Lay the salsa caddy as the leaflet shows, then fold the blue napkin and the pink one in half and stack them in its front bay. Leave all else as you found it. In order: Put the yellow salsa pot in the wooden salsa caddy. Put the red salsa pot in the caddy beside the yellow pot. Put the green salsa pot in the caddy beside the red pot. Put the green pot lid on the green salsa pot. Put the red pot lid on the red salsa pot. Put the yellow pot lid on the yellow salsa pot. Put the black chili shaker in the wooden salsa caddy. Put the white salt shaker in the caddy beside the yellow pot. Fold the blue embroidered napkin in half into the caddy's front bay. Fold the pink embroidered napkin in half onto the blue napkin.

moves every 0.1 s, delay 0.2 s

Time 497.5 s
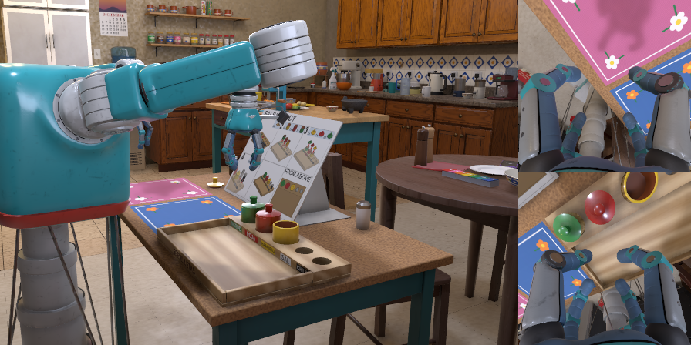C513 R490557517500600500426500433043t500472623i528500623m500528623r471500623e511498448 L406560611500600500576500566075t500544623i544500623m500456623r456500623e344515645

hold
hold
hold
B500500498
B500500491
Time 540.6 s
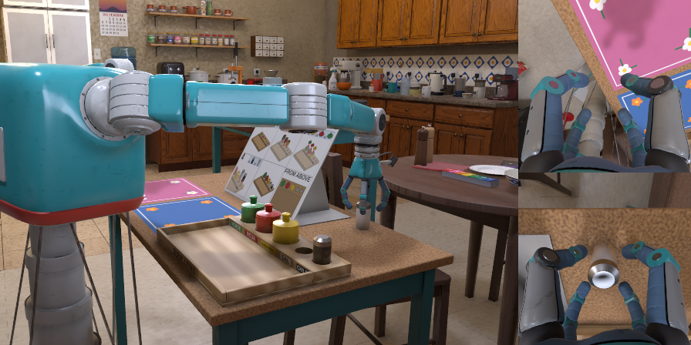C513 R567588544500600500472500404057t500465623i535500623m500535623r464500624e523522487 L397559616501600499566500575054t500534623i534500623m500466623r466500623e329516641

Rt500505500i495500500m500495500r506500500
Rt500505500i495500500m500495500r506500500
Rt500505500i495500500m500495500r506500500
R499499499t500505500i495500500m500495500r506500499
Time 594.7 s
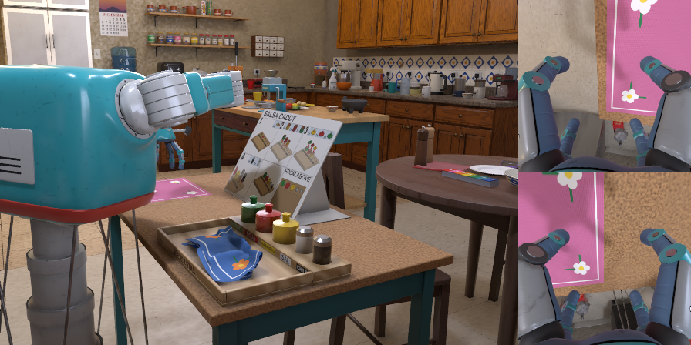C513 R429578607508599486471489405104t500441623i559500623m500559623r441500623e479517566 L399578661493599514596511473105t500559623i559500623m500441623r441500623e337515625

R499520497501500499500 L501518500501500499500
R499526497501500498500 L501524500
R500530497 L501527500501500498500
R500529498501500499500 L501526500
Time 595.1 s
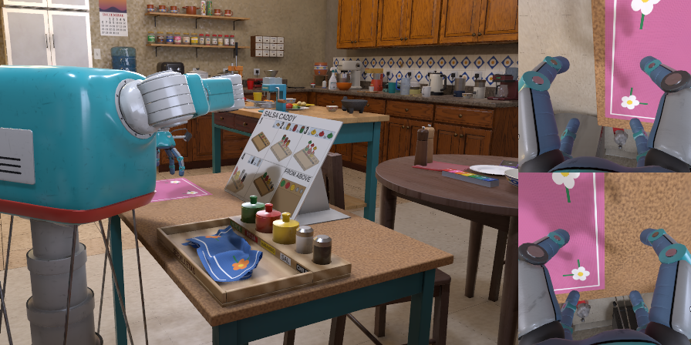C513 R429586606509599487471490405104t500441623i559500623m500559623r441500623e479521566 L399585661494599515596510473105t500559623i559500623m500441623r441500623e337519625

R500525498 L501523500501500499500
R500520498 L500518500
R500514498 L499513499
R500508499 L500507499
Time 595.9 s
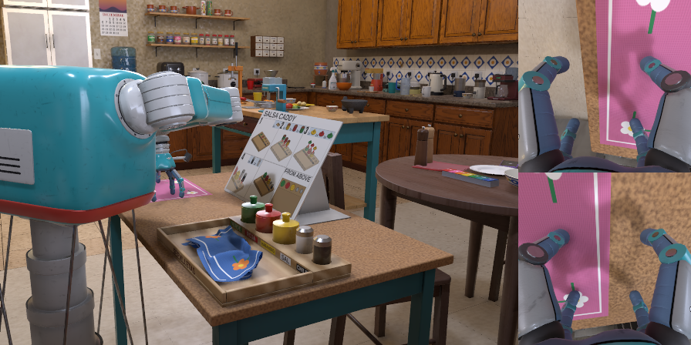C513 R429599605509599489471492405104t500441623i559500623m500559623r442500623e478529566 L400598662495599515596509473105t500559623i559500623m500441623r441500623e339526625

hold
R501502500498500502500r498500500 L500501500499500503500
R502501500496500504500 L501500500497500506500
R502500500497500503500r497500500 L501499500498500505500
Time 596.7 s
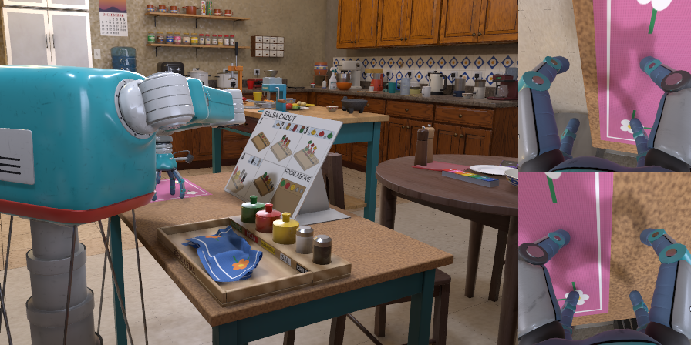C513 R429599606504599487472488405103t500442623i559500623m500559623r440500623e480530565 L400598662490599512595513472105t500559623i559500623m500441623r441500623e343526624

R499501499499500498500t500511500i488500500m500488500r513500500 L499500498501500500500t500487500i487500500m500512500r512500500
R497502499499500497500i488500500m500488500r513500500 L498501497501500499500i487500500m500512500
R496502499t500510500i495500500m500495500r505500500 L497500497i495500500m500505500r510500500
R496501498t500509500i495500500m500495500r505500500 L496500497t500494500i496500500m500505500r505500500
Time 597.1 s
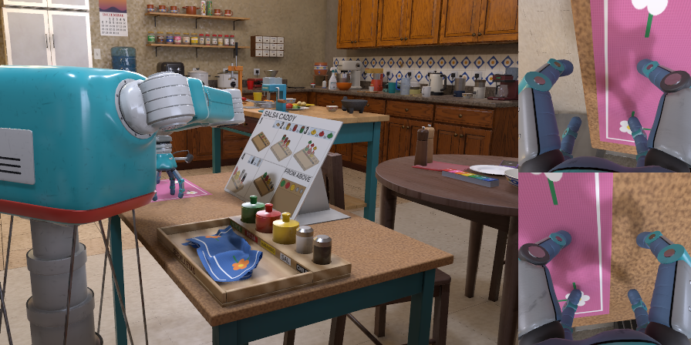C513 R429599606507599487471490405091t500446623i550500623m500550623r450500623e478529566 L400598661491599513595512472089t500552623i549500623m500450623r449500623e342526624

R496501498t500500501i495500500m500495500r505500500 L498500496t500504501i495500500m500504500r503500500
R495501499t500501501i493500500m500493500r507500500 L498500496t500502501i492500500m500508500r505500500
R495501499t500502501i493500500m500493500r508500500 L498500495t500500501i492500500m500508500r506500500
R495502499t500504500i493500500m500493500r507500500 L499501495t500498500i493500500m500507500r507500500
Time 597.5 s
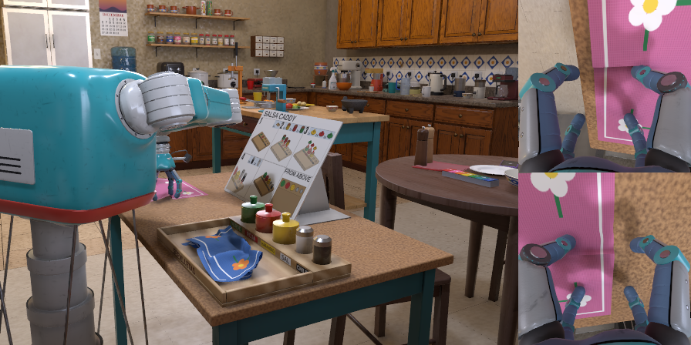C513 R427599606507599487471490405082t500449623i544500623m500544623r456500623e477529566 L399598660491599513595512473081t500549623i544500623m500455623r455500623e340526624

R495502499t500505500i494500500m500494500r506500500 L499501496t500496499i494500499m500506499r506500499
R494502499t500506500i505500500m500505500r495500500 L498501496t500496499i506500500m500495500r496500500
Rt500506500
Rt500506500 Lt500497500
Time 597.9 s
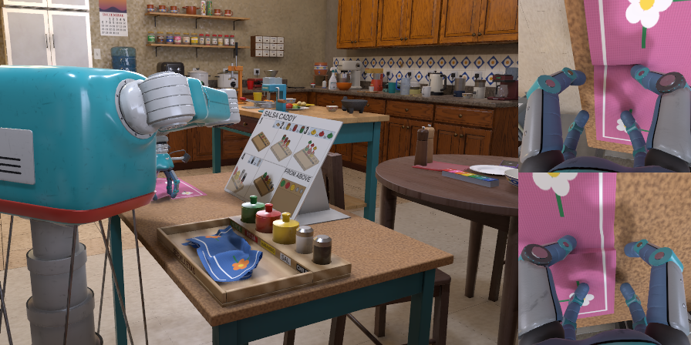C513 R426600607507599487470490405075t500451623i539500623m500539623r462500623e475529567 L399598659491599513595512472072t500547623i538500623m500461623r461500623e339526624

R500499500500500500500t500507500r495500500 L500499500500500500500
Ri501500500r495500500
R500499499t500505500r495500500
Rt500499500 L499499499
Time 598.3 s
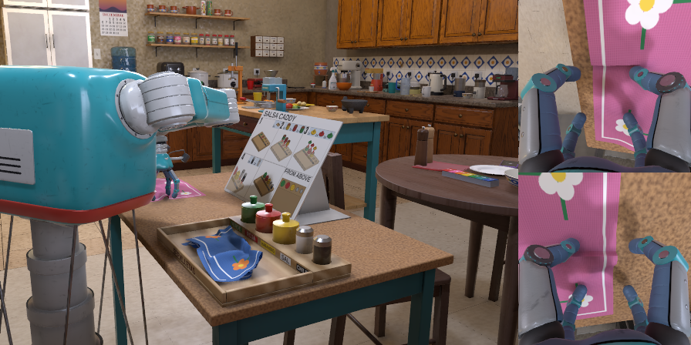C513 R426600607508599488470491405074t500457623i545500623m500545623r457500623e475529567 L399598659492599513595512472077t500545623i545500623m500455623r455500623e339526625

Rt500497500r496500501 Lt500498501
Rr496500501
hold
R498500499
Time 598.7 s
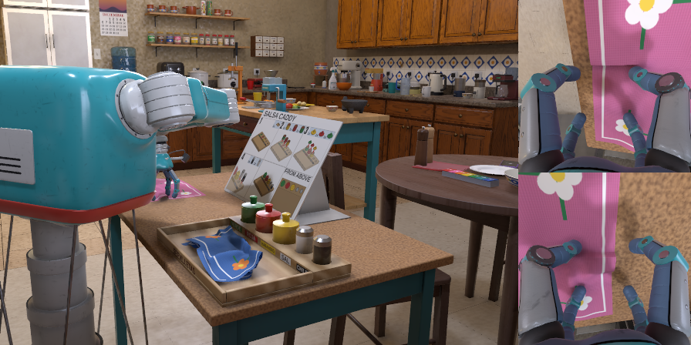C513 R426599607507599488470490405076t500456623i545500623m500545623r455500623e476529567 L399598659492599513595512473076t500545623i545500623m500455623r455500623e339526625

R497501498498499500500 L498501499500500501500t500499500
R497502498
hold
R498502498499499500500
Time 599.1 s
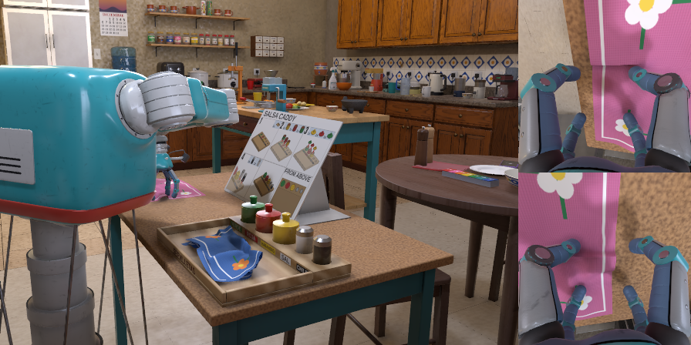C513 R426599607507599486471489405076t500455623i545500623m500545623r456500623e475530567 L399598659492599513595512473077t500545624i545500623m500455623r455500623e339526625

hold
Rr495500500 Lt500499499
R497502498t500508500i492500500m500492500r507500500 Lt500491499i491500500m500508500r508500500
R496502498t500503500i496500500m500496500r503500500 L498501497t500497500i496500500m500504500r503500500
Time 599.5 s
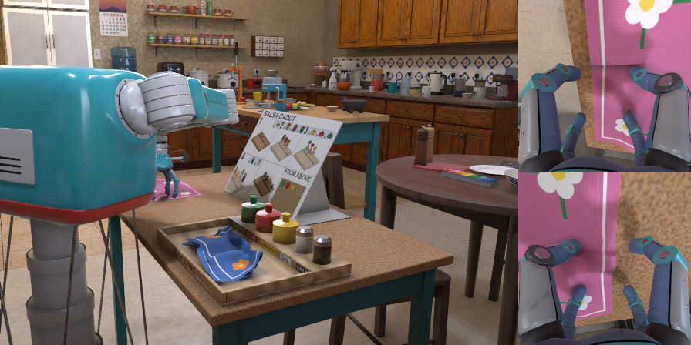C513 R426599607507599486471489405076t500455623i545500623m500545623r456500623e475530567 L399598659492599513595512473077t500545623i545500623m500455623r455500623e339526625

R495503499t500504500i495500500m500494500r506500500 L498501496t500496500i494500500m500506500r506500500
R495503499499499501500t500505499i495500499m500495499r506500499 L497501496t500496500i495500499m500506499r506500499
R495502499t500505500r506500500 L498501496i495500499
R495502499t500505500i496500499m500496499 L498501496t500495499i495500499m500505499r505500499
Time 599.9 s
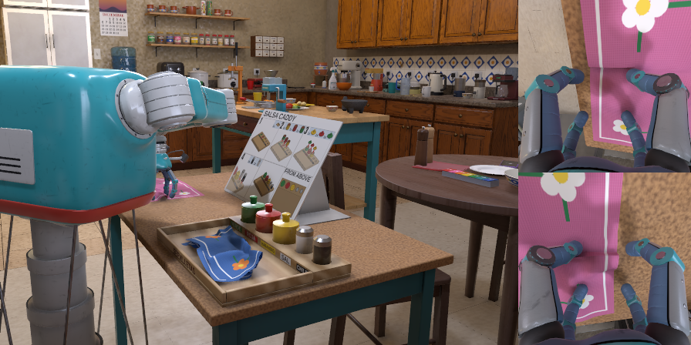C513 R425600607507599487471489405067t500459623i539500623m500539623r461500623e474530567 L399598658492599513596512473066t500541623i538500623m500462623r461500623e338526625

R495502498t500505500i497500500m500497500r504500500 L498501496500500502500t500495500i496500500r504500500
R495502498i497500500m500497500r503500500 L497501496t500495500m500503500
R495502498t500505500i497500500m500497500r503500499 L498501497i497500500m500503500r503500500
R496502498i497500500 Lt500496500i497500500m500503500r503500500
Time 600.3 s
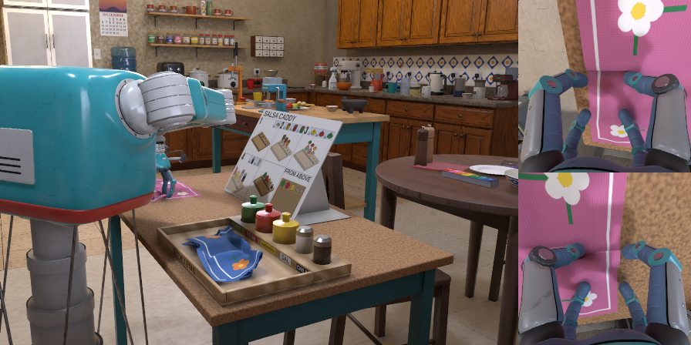C513 R424600608507599487471489405059t500462622i535500622m500535622r466500623e473530567 L398598656491599513595513473057t500536623i533500622m500466622r467500623e338526625

Rt500505500m500498500r503500500 L498501498t500496500i497500500m500503500
Ri498500500m500498500 Lt500499501i502500501m500498501r498500501
Rm500498500r502500500
Rt500505500i498500500m500498500r502500500
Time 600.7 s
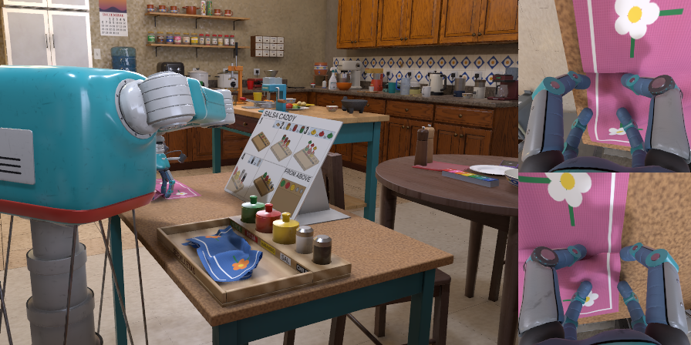C513 R423600608507599487471489405055t500464622i532500622m500532622r468500622e472530567 L398598656491599513595513473052t500534623i531500622m500469622r469500623e338525625

R498502498498500501500m500498500
Rt500505500i498500500r502500500 Li501500500
Lt500495500i495500500m500505500r506500500
R496503497t500505500i498500500m500498500r502500500 L498502498t500488500i488500500m500512500r512500500
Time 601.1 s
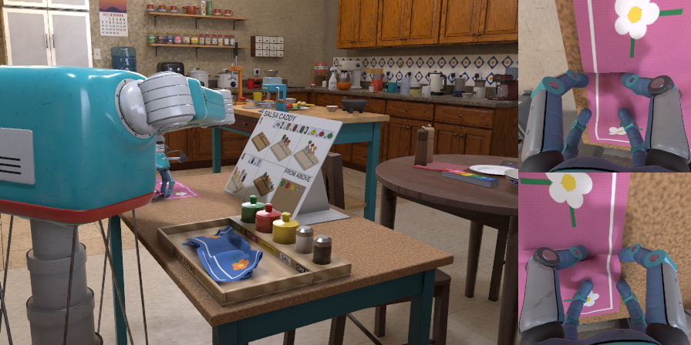C513 R423600608506599487471489405051t500465623i530500622m500530622r470500622e472530567 L398598656491599513595513473055t500534623i534500623m500466623r466500623e338525625

R495503497 L498502496499501501500t500492500i493500500m500507500r507500500
R494503497498499501500 L497502496t500495498i494500498m500506498r506500498
R494503498t500505500i498500500m500498500r502500500 L496502496500500502500t500495498i494500498m500506498r507500498
R493503498 L497501495500500502500
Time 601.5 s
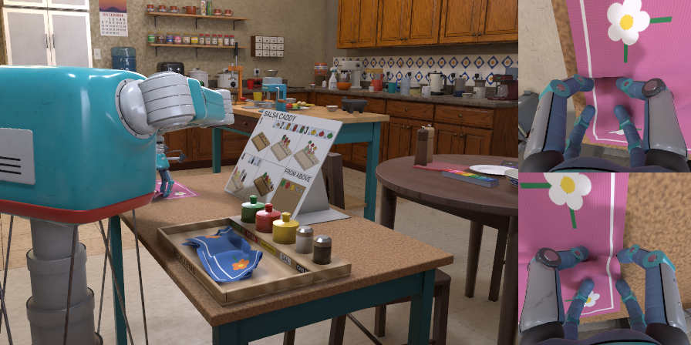C513 R423600608506599487471489405048t500467623i529500622m500529622r472500622e472530567 L398599655491599512595512472038t500527623i525500623m500475623r475500623e338526625

R493503498498499502500t500504500i498500500m500498500r502500500 L498501495r504500499
R493503498t500504500i498500500m500498500r502500500 L498500496499500501500
R494503498498499502500i498500500m500498500r502500500 L498500496
R495503498t500503500i498500500m500498500r502500500 L498500498500500501500i499500500r501500500
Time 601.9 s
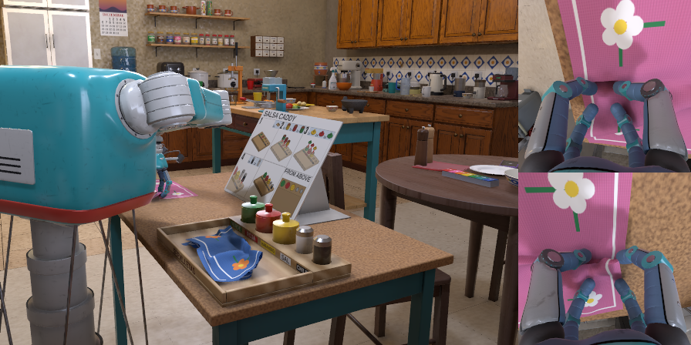C513 R421600609505599486471488405042t500471622i527500622m500527622r474500622e470531568 L397599654489599512595514472029t500522621i520500621m500480621r481500622e337525625

Ri498500500m500498500r502500500 L499500499t500500501
Rt500502500
Rt500502500i498500499m500498499r502500499 Lm500501500
Lt500499500i499500500r501500500
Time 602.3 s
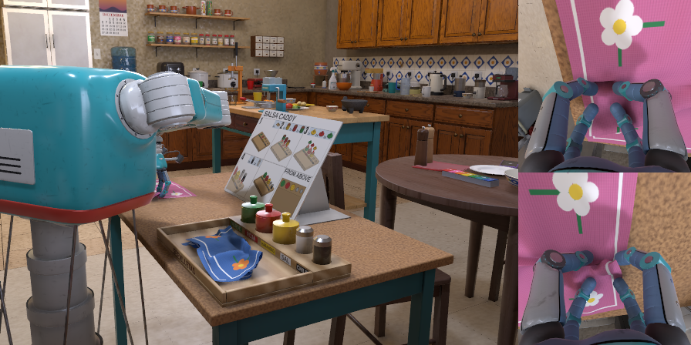C513 R421600609505599486472488405038t500473622i524500622m500524622r476500622e470531568 L397599653488599512595514473028t500521622i520500621m500480621r481500621e338525625

Rt500504500i496500499m500496499r504500499 L498499499t500500501r501500500
R496503498499500498500t500510497i489500496m500489496r511500496 L497496500501500498500t500508502i508500502m500492502r491500502
R495503498500500497500t500516494i481500491m500481491r519500491 L496491502502500497500t500522502i523500503m500477503r476500503
R496502499500499498500t500515494i482500491m500482491r518500491 L495487502t500528501i531500502m500470502r469500502
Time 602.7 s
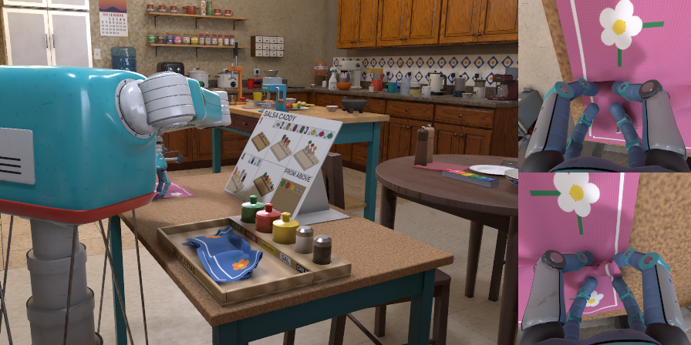C513 R420600609506599486471488405030t500476621i520500621m500520621r481500621e469531568 L397599653489599512595514473030t500523623i520500622m500479622r481500622e336525625

R498500500t500510496i487500494m500488494 L497486501501500499500t500522500i525500500m500475500r475500500
R499499501t500505499i492500497m500492497r507500498 L498487500t500512499
R499499501t500505499i491500497m500491497 L497488500r493500499
R499499501t500506498i490500496m500490496r507500497 L497489501
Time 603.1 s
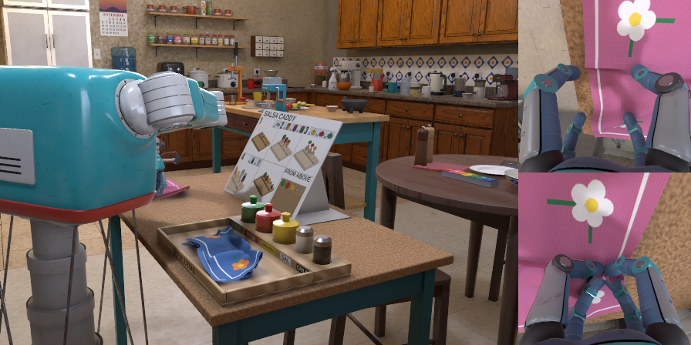C513 R419601609507599486472488405007t500489617i509500616m500509616r493500615e467531568 L395594654491599514595512473086t500550624i549500624m500451624r451500624e333522625

R499499501t500507497i489500495m500489495r508500496 L497491500
Rt500508497i488500494m500488494r509500496 L496493500
L496495500
Rt500509496i487500493m500487493r510500495 L497496500
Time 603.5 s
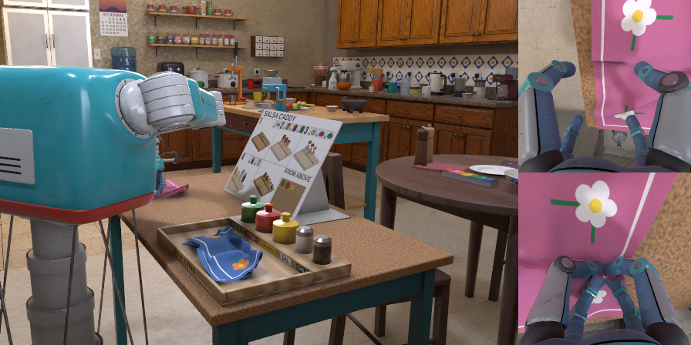C513 R419601610507599486472488405006t500489619i509500618m500509618r494500617e466531568 L394590654492599514595512473090t500552623i551500623m500448623r449500623e331520625

R500499500i486500492r511500494 L497497501
R500497500t500510495m500486492 L496497501
R500494499r512500493 L496498500
R500491499i485500491 L497498500
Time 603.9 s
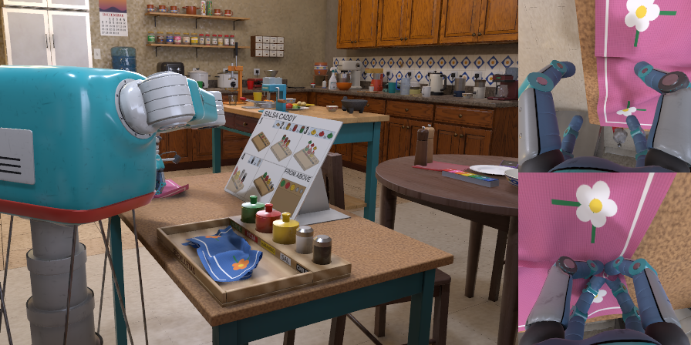C513 R419601610507599486472488405006t500489620i509500619m500509619r494500618e466531568 L393590655491599514596512473090t500552623i551500623m500448623r449500623e330520625

R500490499t500511494m500485491 L497499500
R499488499r513500492 L497499500
R499487499 L496499500
R499487500 L496498500
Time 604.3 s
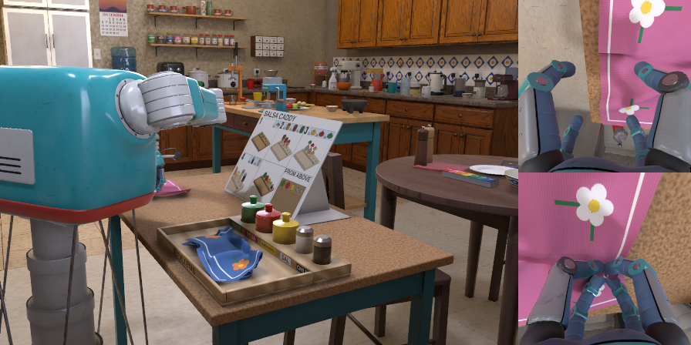C513 R419597610507599486472488405006t500489620i509500619m500509619r494500618e467529569 L391589655491599514595512473090t500552623i551500623m500448623r449500623e329519625

R500489500i484500490 L497498500
R500493499
hold
Rt500512494
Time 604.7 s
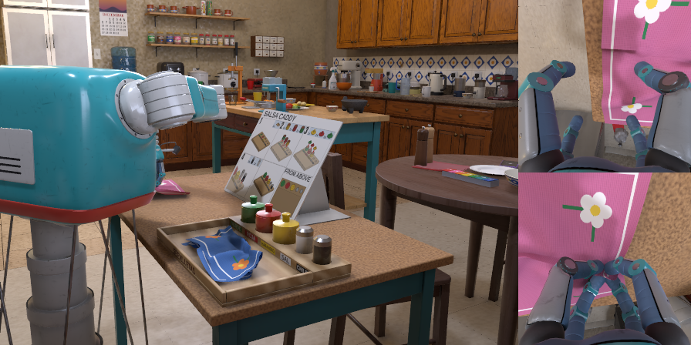C513 R419593610507599486472488405006t500489620i509500620m500509619r494500618e467527569 L390589655491599514595512473090t500552623i551500623m500448623r449500623e328519625

Rm500484490
hold
Rt500512493r514500491
hold
